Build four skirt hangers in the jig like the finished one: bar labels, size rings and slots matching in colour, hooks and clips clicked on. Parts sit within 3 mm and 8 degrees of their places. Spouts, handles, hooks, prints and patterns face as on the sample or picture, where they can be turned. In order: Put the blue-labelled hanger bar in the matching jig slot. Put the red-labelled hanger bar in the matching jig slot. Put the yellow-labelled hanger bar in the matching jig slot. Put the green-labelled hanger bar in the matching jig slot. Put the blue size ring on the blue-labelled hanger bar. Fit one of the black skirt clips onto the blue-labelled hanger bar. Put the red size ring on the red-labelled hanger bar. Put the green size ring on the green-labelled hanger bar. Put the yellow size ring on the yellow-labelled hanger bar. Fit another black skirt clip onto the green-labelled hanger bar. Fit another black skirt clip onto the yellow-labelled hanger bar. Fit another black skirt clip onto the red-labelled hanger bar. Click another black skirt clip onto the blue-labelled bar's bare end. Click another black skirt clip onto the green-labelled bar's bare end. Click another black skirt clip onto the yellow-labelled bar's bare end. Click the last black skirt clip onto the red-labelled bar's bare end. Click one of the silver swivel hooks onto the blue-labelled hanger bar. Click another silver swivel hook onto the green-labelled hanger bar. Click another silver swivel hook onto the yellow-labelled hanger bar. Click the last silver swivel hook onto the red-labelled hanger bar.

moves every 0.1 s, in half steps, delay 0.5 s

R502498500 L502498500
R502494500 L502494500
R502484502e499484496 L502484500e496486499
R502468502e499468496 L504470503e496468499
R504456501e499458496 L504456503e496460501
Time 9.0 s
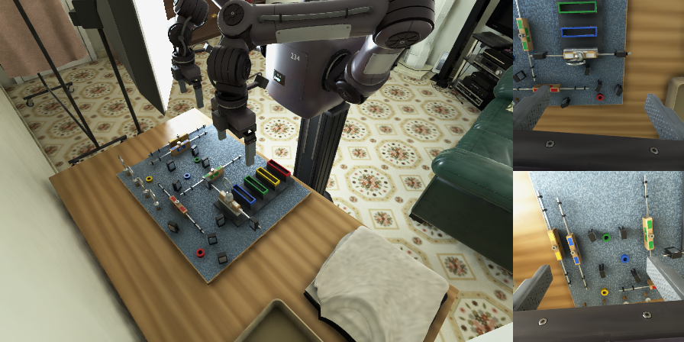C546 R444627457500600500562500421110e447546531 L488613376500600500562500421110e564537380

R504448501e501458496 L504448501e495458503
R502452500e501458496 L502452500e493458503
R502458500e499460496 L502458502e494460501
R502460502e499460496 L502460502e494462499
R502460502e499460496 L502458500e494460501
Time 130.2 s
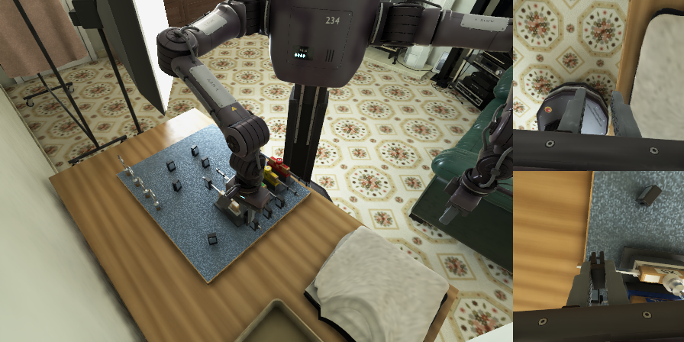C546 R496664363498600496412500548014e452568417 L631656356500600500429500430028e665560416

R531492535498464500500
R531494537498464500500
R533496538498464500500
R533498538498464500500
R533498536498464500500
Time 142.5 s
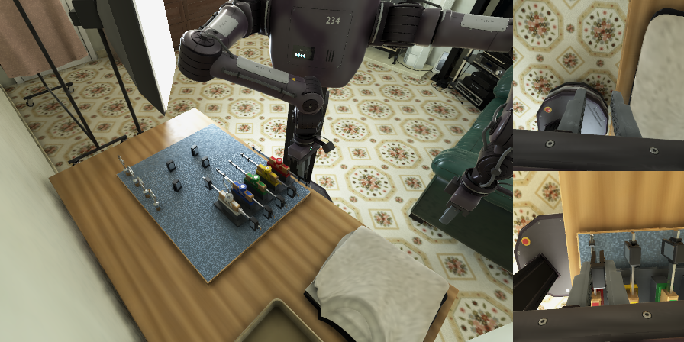C546 R541667407507599493430500429014e468569409 L631656356500600500429500430028e665560415

R498504502
R498508502
R500508502
R500506502
R495502505
R494500507500500502500
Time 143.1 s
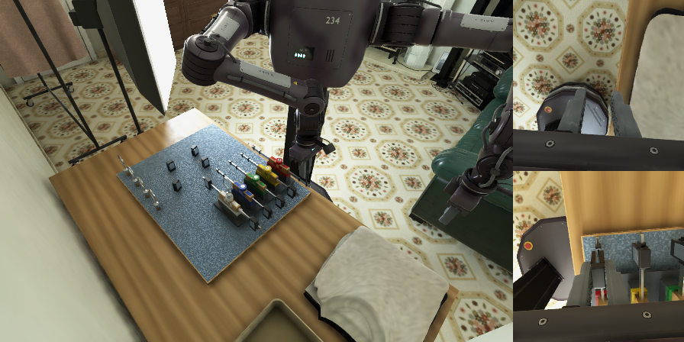C546 R542668407508599492429500429014e468571409 L631656356500600500429500430028e665560415

R497502505503500505500
R500504502507500506500
R500506500509500508500
R502506500507500508500
R502504500503500505500
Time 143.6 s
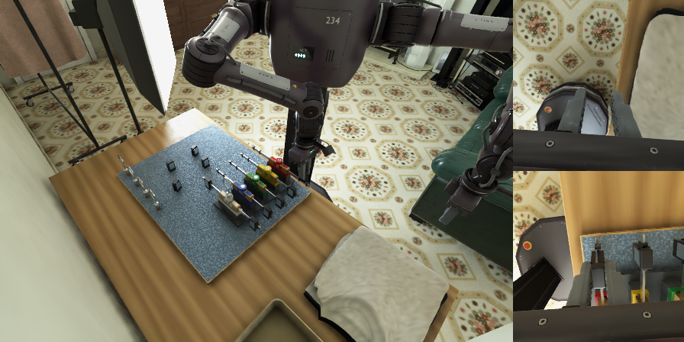C546 R541670408507599493429500429014e469572409 L631656356500600500429500430028e665560415

R500500502
hold
hold
R500510502502500500500
R500522502
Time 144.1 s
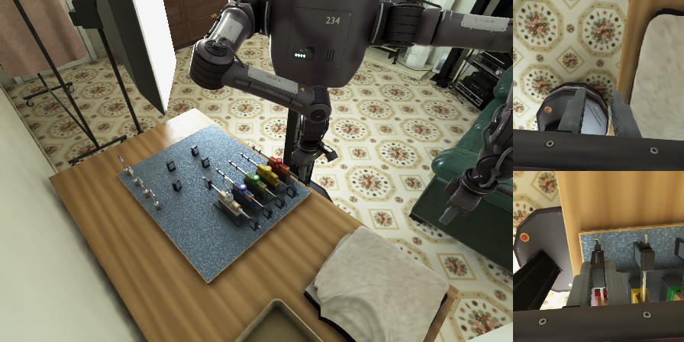C546 R542672407502600498429500429014e473572408 L631656356500600500429500430028e665560415

R500526502
R498524502
R498518502
R500510502500500500512
hold
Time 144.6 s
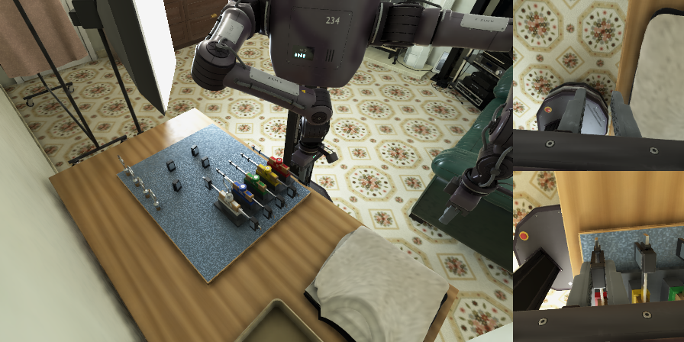C546 R542675407501600500429500429014e475574408 L631656356500600500429500430028e665560415

hold
hold
hold
hold
R498488502 L489498504
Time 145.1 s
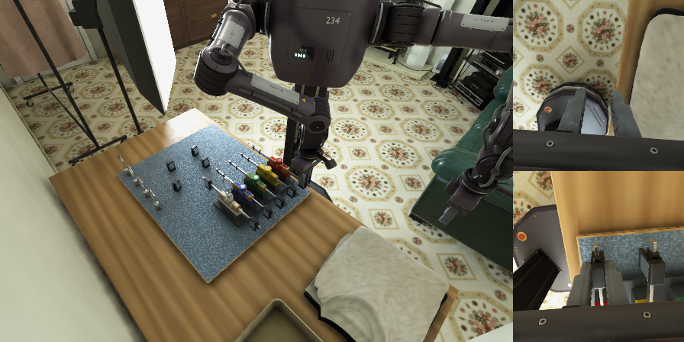C546 R542679407501600500429500429015e476576408 L631656356500600500429500430028e665560415

R498472502 L476500507
R491450502500502500503 L453502511
R481432504500504500500 L434502513
R456428503500512500500e457448509 L417502517
R429434506500520500500e436430521 L404504519
R409450505500526500500e421442535 L398506519
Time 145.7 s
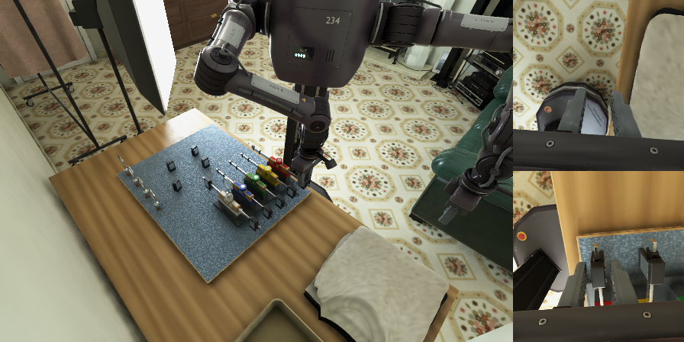C546 R542677407500600500429500429026e475575408 L629656356500600500429500430028e665560415

R399470505502530500500e411468547 L398506519
R394486506502530500500 L398506519
R392494506500530502500 L398506517
R394502506500530502500 L400506520
R395506504500530500500 L402506520e422500451
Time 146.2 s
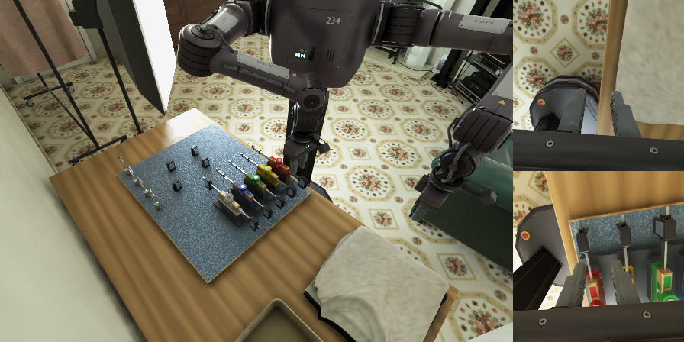C546 R532661408501600499423500436029e464563411 L611658359500600500429500430028e658558407

R395512504500532500500 L400508518
R394516506500532500500 L400508518
R394518506500530500500 L400508520
R395520504500530502500 L400508520
R397524505500530502500 L402508518e406510478
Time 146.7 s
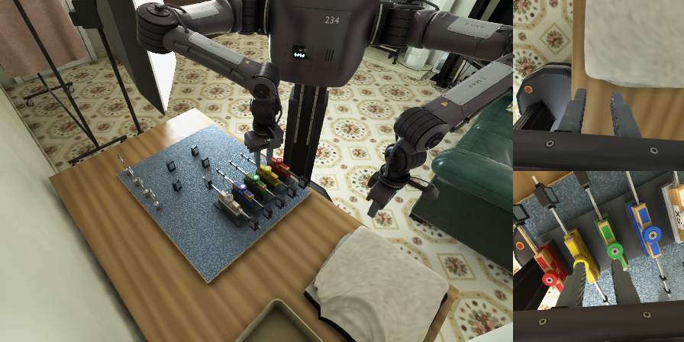C546 R500658409500600500407500464029e434558432 L579660364500600500429500430028e638557389

R399526505500530502500 L403510516
R399526505500530500500 L403510516
R401528504500530500500 L404510519
R403532504500530502500 L404512519
R405534505500528502500 L406516517
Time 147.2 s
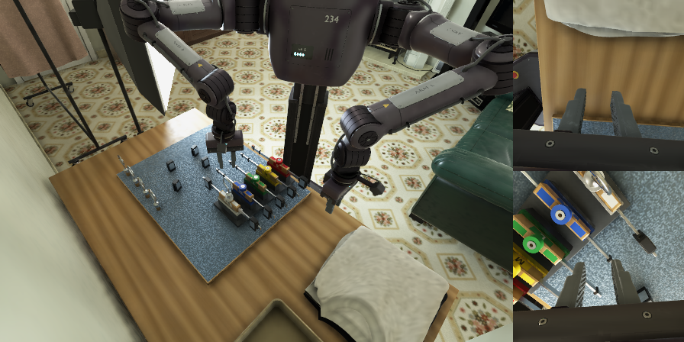C546 R471663409500600500400500493029e421562457 L551663369500600500429500430028e613561381

R416534503500524500500 L417514515e413516516
R432530504500520500500 L434514513
R456524503500514502500 L457514509
R479516502500508502500 L478512506
R494506501 L493504503
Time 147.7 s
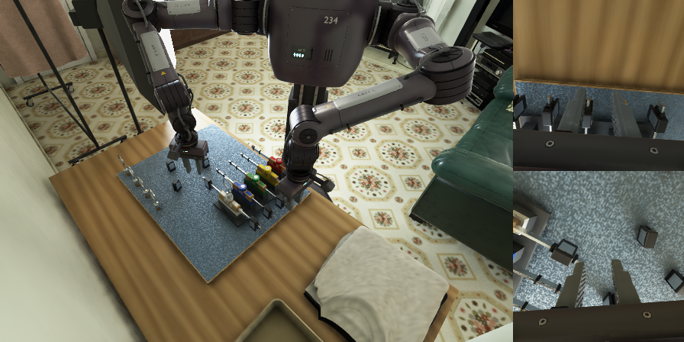C546 R442672410500600500403500522029e417566471 L523666373500600500429500430028e587567381

hold
hold
hold
hold
hold
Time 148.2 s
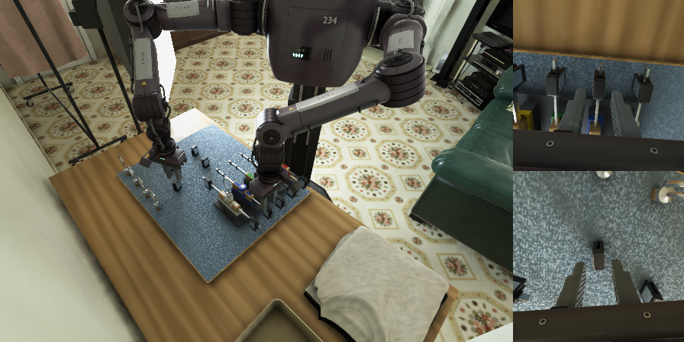C546 R428679411500600500407500536029e417568472 L509670376500600500429500430028e576569384

R504498501 L504498501
R506498501 L506498501
hold
hold
hold
R502508500500498500500 L504508501
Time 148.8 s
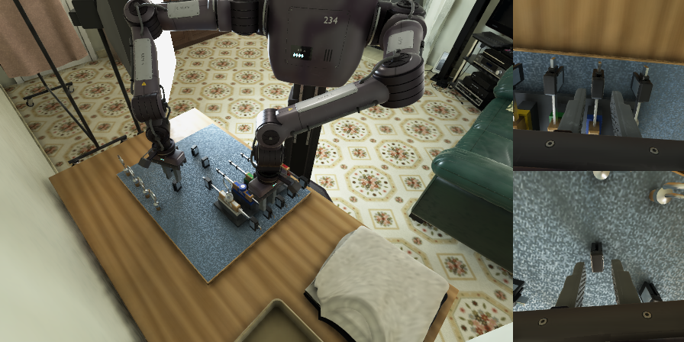C546 R428679411500600500407500536029e417568472 L509670376500600500429500430028e576569384

R500518500500494500500 L506520499
R500526502500494500500 L506528499
R502530500e504516482 L504532501
R504526501e503518484 L502526500
R502516502 L502516502
L502506502
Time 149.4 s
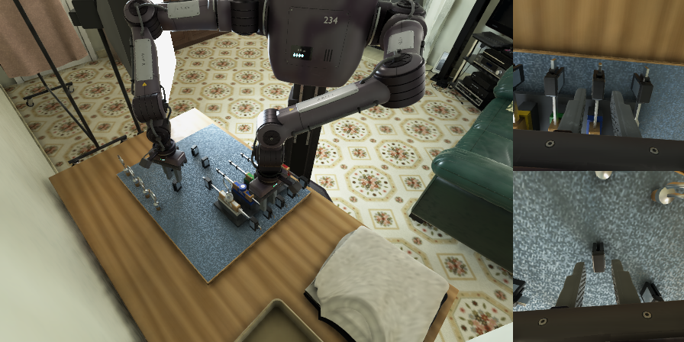C546 R428681411500600500406500535029e417569470 L509672376500600500429500430028e576571384

hold
R502498500
R502498500500500502471 L504498501500500500472
hold
hold
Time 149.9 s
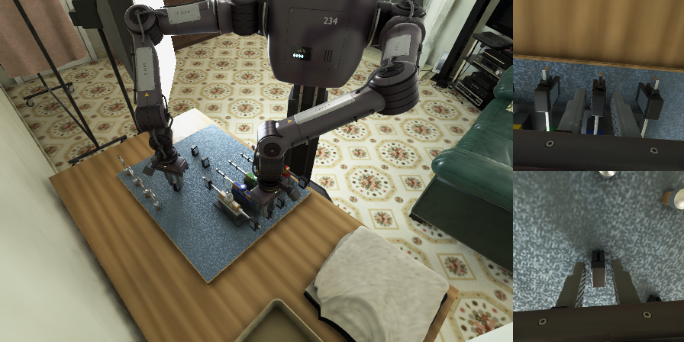C546 R428687411500600500406500533029e418571468 L510679375500600500429500430028e575574384

L502498502
hold
hold
hold
hold
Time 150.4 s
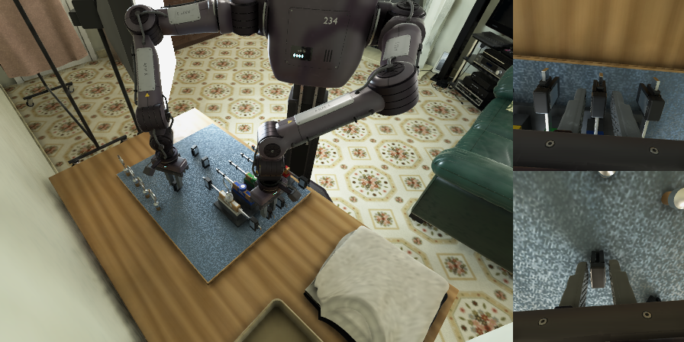C546 R428687411499600500406499533017e418571468 L510679375500600500429500430028e575574384

R504488501
R504476501500502500500
R510464502500510500500
R517460506500522500500
R523462505498530500500
R526468503498534502500
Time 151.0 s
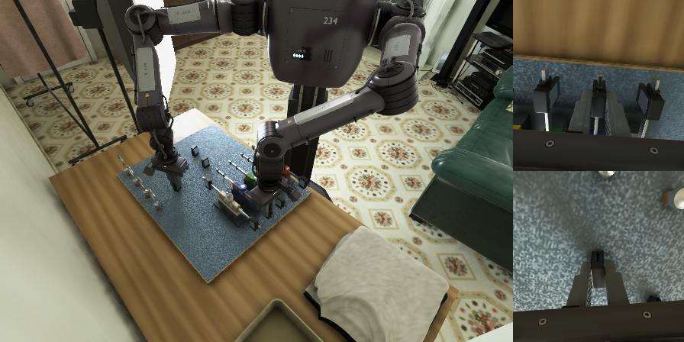C546 R428687410500600500406500533014e418571469 L510679375500600500429500430014e575574384

R525472505500534502500
R528476504500536502500
R528478504500536502500
R528480504498534500500
R527482506498534502500
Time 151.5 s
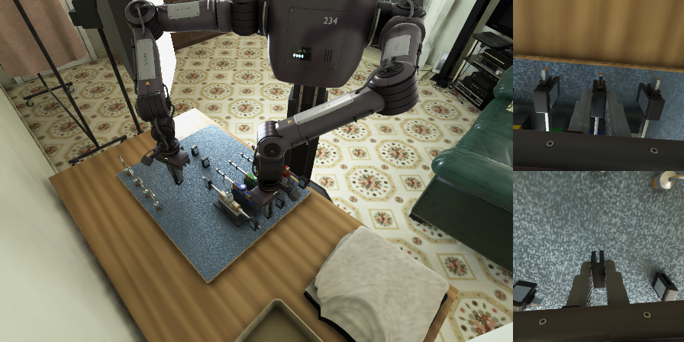C546 R432678411500600499413500550014e417569473 L510679376500600500429500430014e575574384

R527482506500536502500
R527482506500536502500
R528484504500536502500
R526486503500536502500
R525488505500534502500
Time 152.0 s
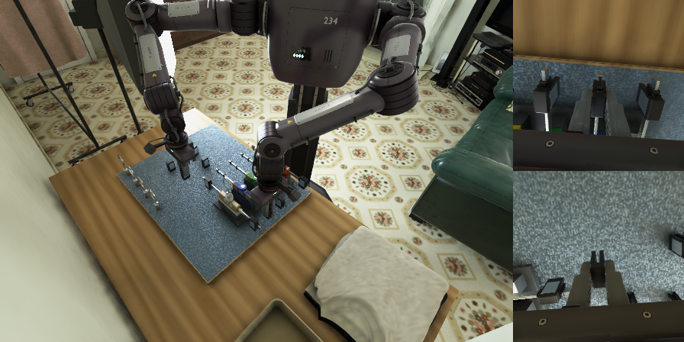C546 R439671412497600498437500578014e417569475 L510679375500600500429500430014e575574385

R527488506500534502500e502494480
R527486506500536502500
R528488504500536502500
R527490506500536502500
R527490506500536502500
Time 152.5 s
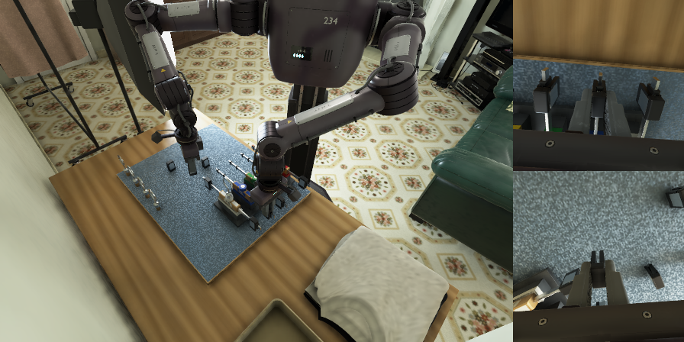C546 R446668413495600499465499594014e417569473 L510679375500600500429500430014e575574385

R527490506500536500500
R527492506502536500500
R527492506502534502500
R528494504500534502500
R527496506502536502500e504490470
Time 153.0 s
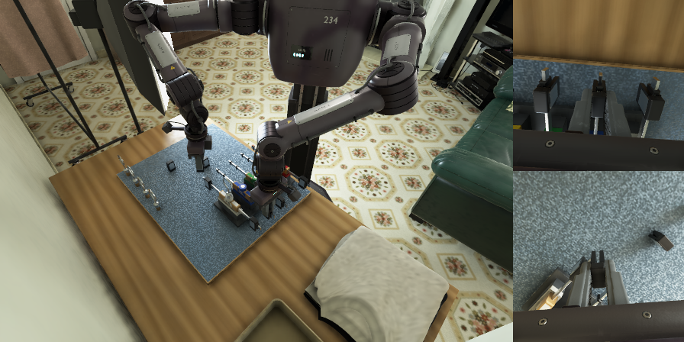C546 R453665414493600500502500600014e418568468 L510679375500600500429500430014e575574385

R527496506502536502500e507484465
R528498504500536502500e509490469
R527502506502536502500
R527504506502534500500e508498471
R525510505500530500500e510492471
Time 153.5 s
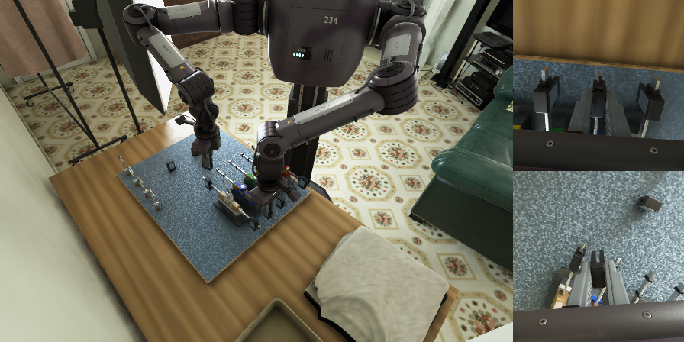C546 R461664415493600504536499593014e419568462 L510679375500600500429500430014e575574385

R521514506500526502500
R516516503500518500500
R510516502500510500500
R504510503
R502502502
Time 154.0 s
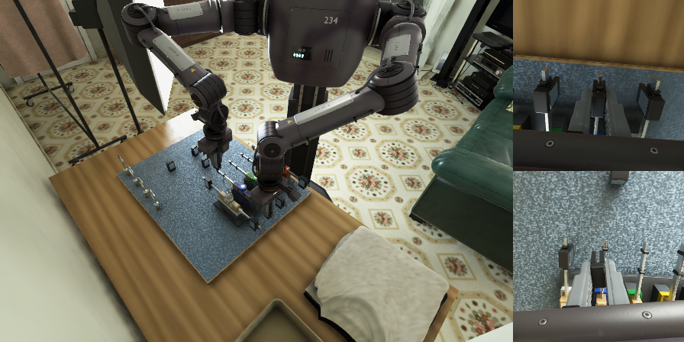C546 R467665416493600507562499578014e421566455 L510679375500600500429500430014e575574385

R502498500500500500500
hold
hold
R500502500
R500506500
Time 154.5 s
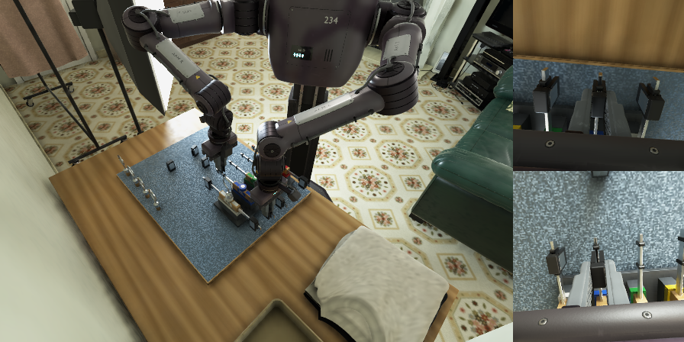C546 R469668416493599508571499570014e422567452 L510679375500600500429500430014e575574385

R500506500
R502504500
R506502499
R507500497
R504502499496500497500
R502504502493500494500
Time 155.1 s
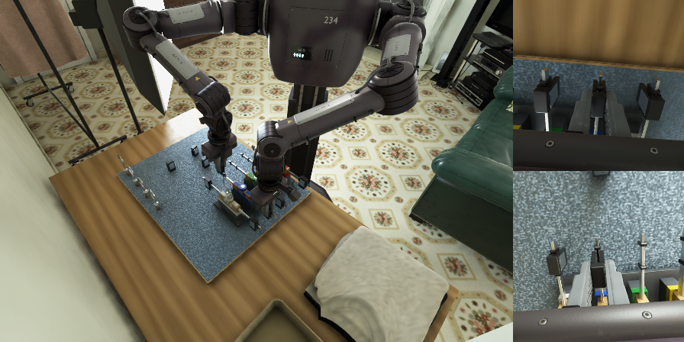C546 R469670416493599508571499570014e423568451 L510679375500600500429500430014e575574385

R501504504491500492500
R499504504491500492500
hold
R502500502
hold
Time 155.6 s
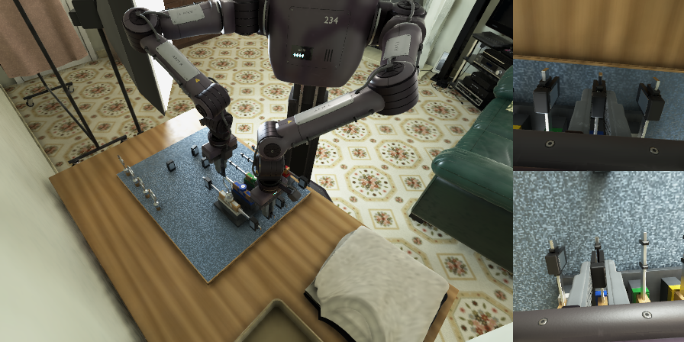C546 R469671416495600506571499570014e422568453 L510679375500600500429500430014e575574385

hold
hold
hold
R502500502
hold
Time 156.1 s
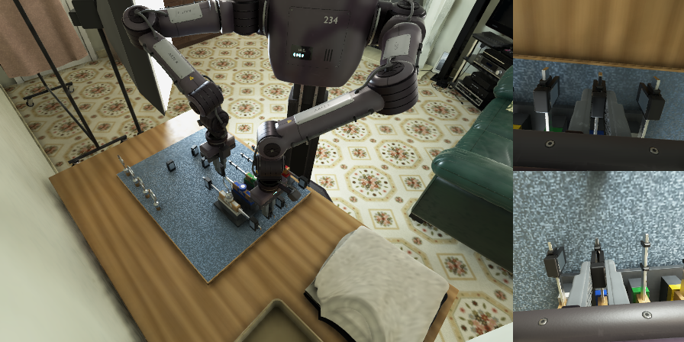C546 R469672416499600502571499571014e420569457 L510679376500600500429500430014e575574385

hold
R502498502
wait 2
R502508502498500498500
R502518502
R502524502498500500500
R502524502
R504522501 L504502501
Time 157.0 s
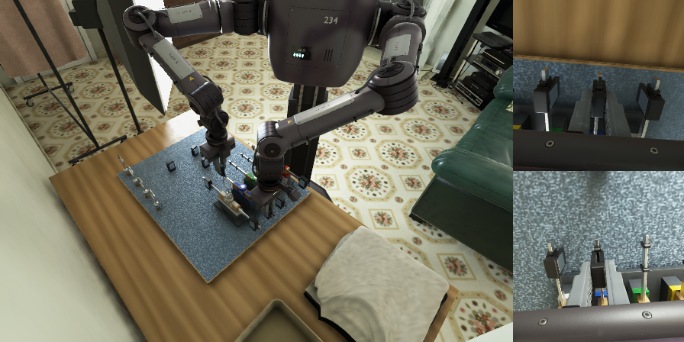C546 R469672416499600502571499570014e420569458 L510679375500600500429500430014e575574385

R502518500 L504506503
R502516500 L502512502
R502520502 L502520502
R502526502 L502526502
R500528500 L502528500
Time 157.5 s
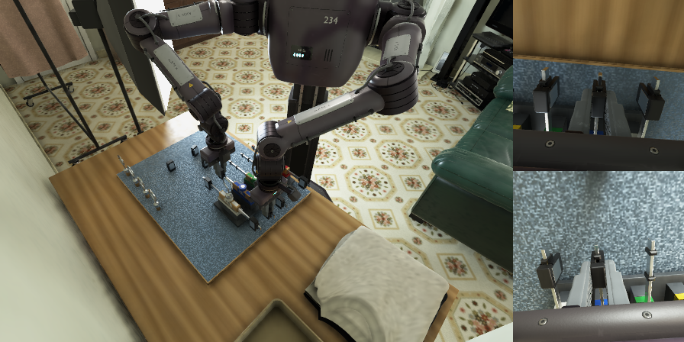C546 R469678416500600501571499570014e420572457 L510679375500600500429500430014e575574385

R500528500 L502528500
hold
hold
R500518500 L504518503
R500508500 L504508503
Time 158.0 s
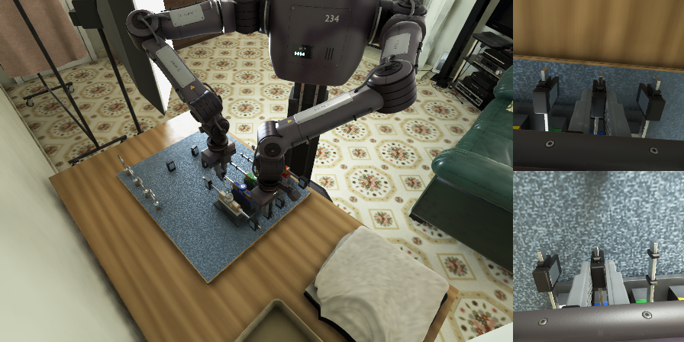C546 R469679416499600500571501571014e421572457 L510679375500600500429500430014e574575385

R500498500 L504498503
R502492502500500500500e500490498 L504492503
R502490502 L504490503
hold
hold
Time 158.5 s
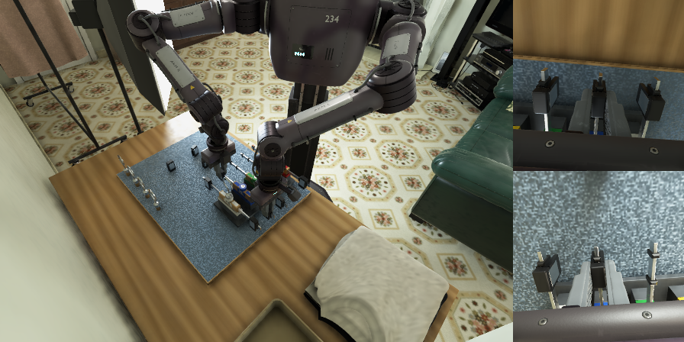C546 R469679416500600501571500571014e421572457 L510679375500600500429500430014e574575385

hold
hold
R502504502 L502502500
R502506500500500500512 L502506500500500500512
R502504502
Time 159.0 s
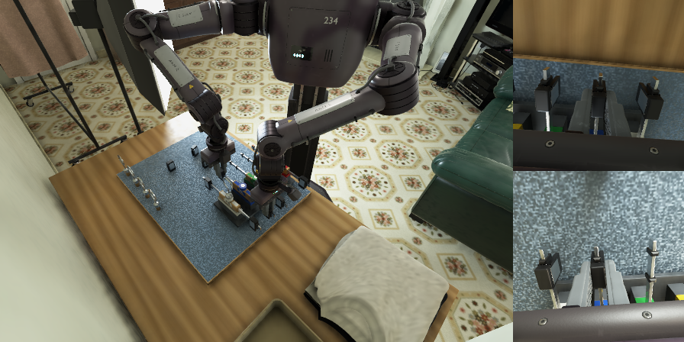C546 R469678416500600500571500571014e420571457 L510678376500600500429500430014e575574384

hold
R502500500
hold
hold
hold
hold
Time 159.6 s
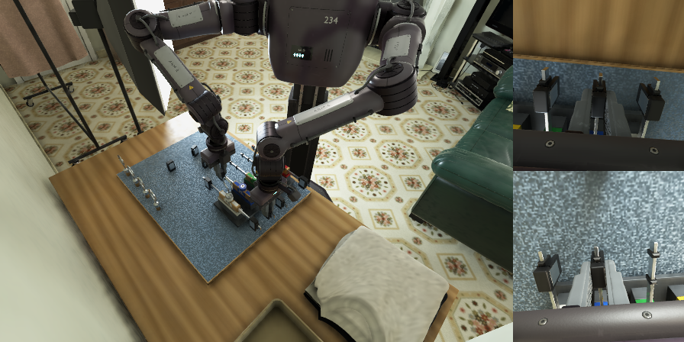C546 R469679416500600501571499571015e420571457 L510679375500600500429501430014e574575385

hold
L504500503
R502496502
R502488502
R502478502500502500503
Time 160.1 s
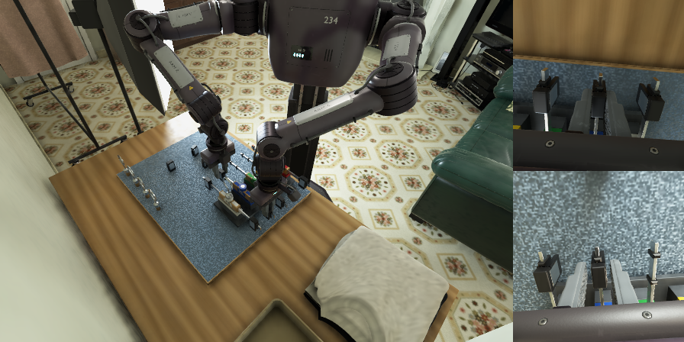C546 R469679416500600501571499571026e420571457 L510679375500600500429500430022e574574385

R496466511500508500500
R489458522500516500500
R479464530500524500500
R474478537500532500500
R469488539500534500500
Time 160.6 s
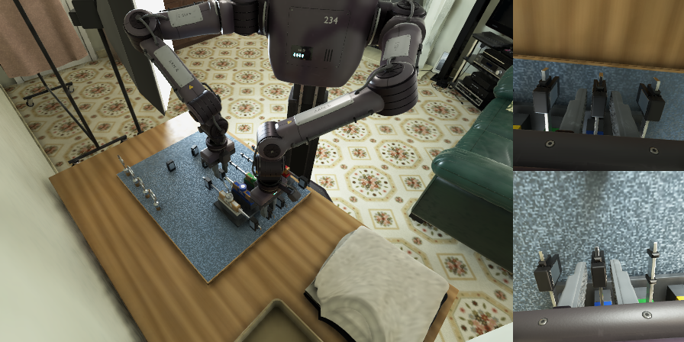C546 R469677416500600500571499571026e420571458 L510679375500600500429500430026e575575385

R468492536502534502500
R469496532502536502500
R469498530500536500500
R466500528500534500500
R464500525500534500500
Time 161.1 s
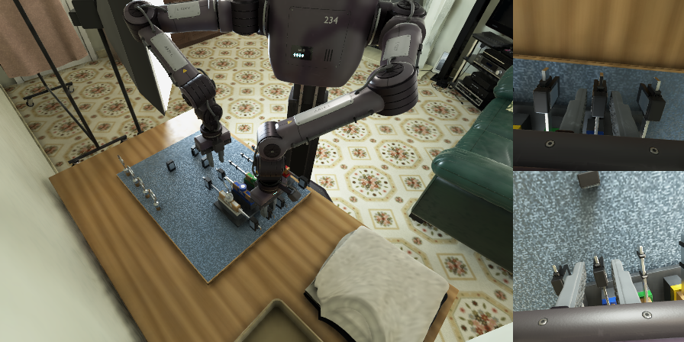C546 R463669424501600500584499554029e417568474 L510679376500600500429500430026e575575385

R464502523500534500500
R463504521500534500500
R462504516500536500500
R462504515500536502500
R460506514500534502500
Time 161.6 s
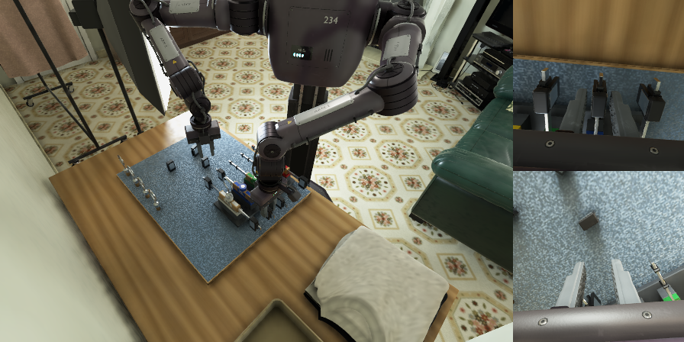C546 R453669432500600501597499523029e417568489 L510679376500600500429500430026e575575385

R459506512500534500500 L502496500
R460508508500534500500 L502490500
R458508504500534500500 L504480503500500500503
R457508501500534502500 L505462505
R455510499500534502500 L509448508e511468494
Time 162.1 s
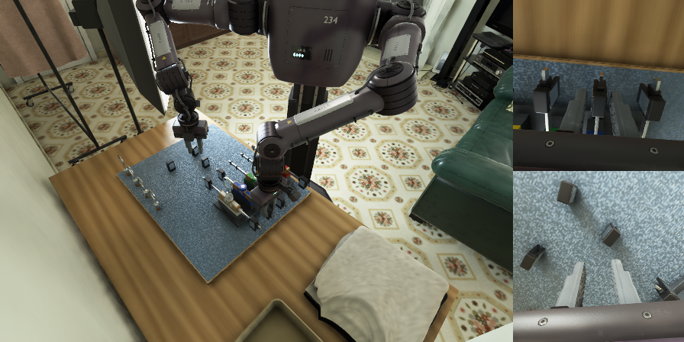C546 R443670436501600500600499492029e419568498 L510679376500600500429500430026e575575385

R455512499500536500500 L525446526e529464490
R456514497500534500500 L542458542498500500503e540474486
R460514494500530500500 L546486544e537492489
R467514493500524502500 L539514537e524506495
R477514495500516502500e496502481 L524524523
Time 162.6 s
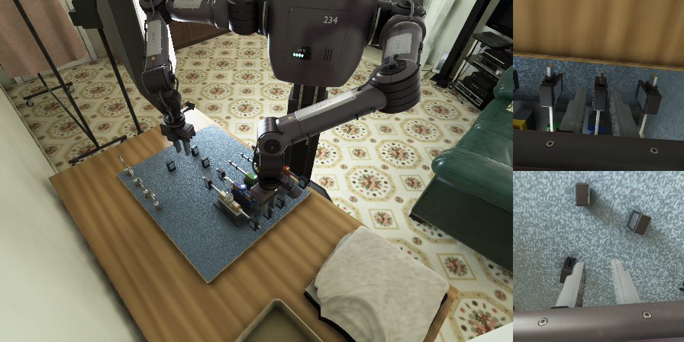C546 R431673437500600500591500459029e420568502 L510674376500600500429501430026e576572384

R486512497500510500500e497504485 L510520510502500500500
R496506499e498504489 L503510505
Re499500494
R504498503
hold
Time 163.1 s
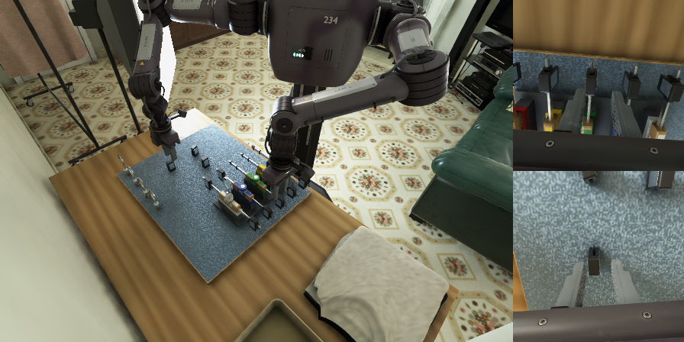C546 R418677436500600500574500433029e419568498 L520668385500600499429500430029e586568381

hold
hold
R502508502500498500500 L504510501
R502518502500496502500 L504520501
R502528500 L504528501
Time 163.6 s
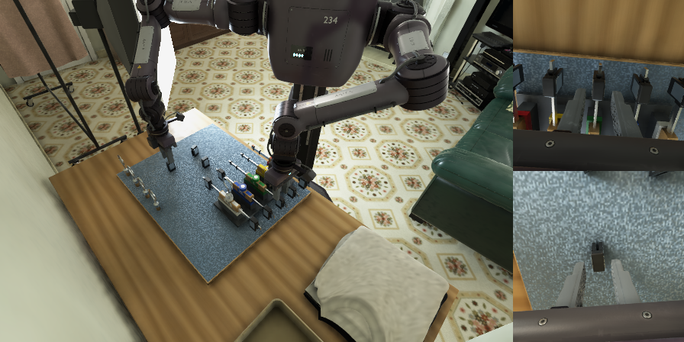C546 R417679435501600500572500431029e419568497 L520670386500600500429500430029e586569381

R502532500500498500500 L504532501
R502526502 L502526500
R504514503 L502516500
R504506503
L504500503
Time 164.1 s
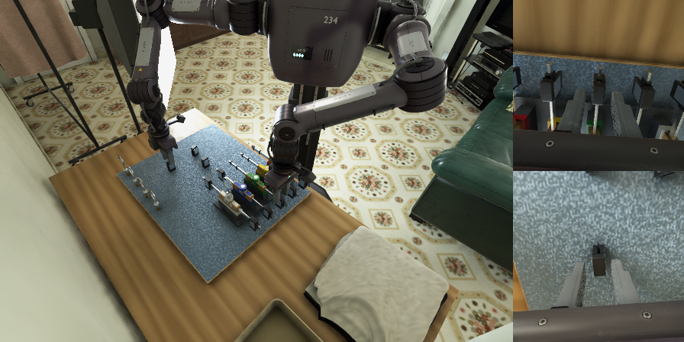C546 R417683435500600500573500432029e418569495 L520675386500600500429500430029e586571381

hold
R502496500498500500471 L502500500500500500471
hold
hold
hold
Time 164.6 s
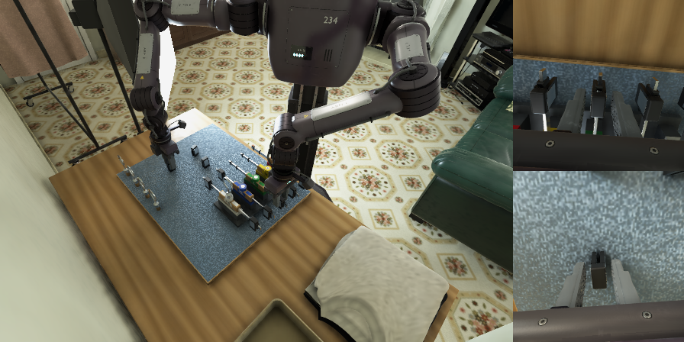C546 R417688436500600500574500432029e418569492 L520679386500600500429500430029e585574381

hold
hold
hold
hold
hold
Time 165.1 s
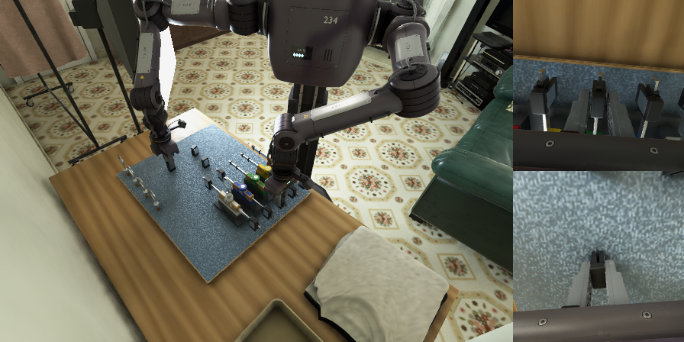C546 R417687436501600500574499432014e418569493 L520679386500600500429500430015e585574382

hold
R502498500
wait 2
R504486501
R508476500502496500500
R521472498502486500500
R535472497500476500500
R546474495500470498500
R552476495502466498500
R554478495502464498500
R555478493502464498500
